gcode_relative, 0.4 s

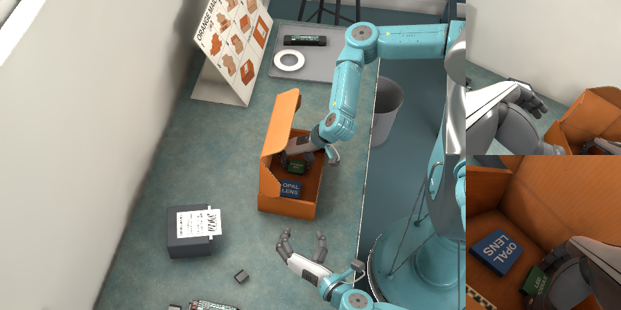R 527 49 818, 0 0 -100, 100 -2 0, 40, tips 15 18 124, 21 73 125, 4 74 125. L 465 343 963, 16 -95 -26, -99 -17 0, 58, tips 15 -10 124, 22 -84 126, 5 -84 125. Base. Camera 429 959 2114, 18 -57 -80, -97 -24 -5

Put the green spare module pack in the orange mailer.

T1 G91 G1 X0.0 Y0.0 Z0.0 A0.0 B0.0 C0.0 S53.4
T1 M100 (thumb) -1.6 -31.5 6.0
T1 M100 (index) 0.6 23.2 3.5
T1 M100 (middle) -0.3 16.9 2.6
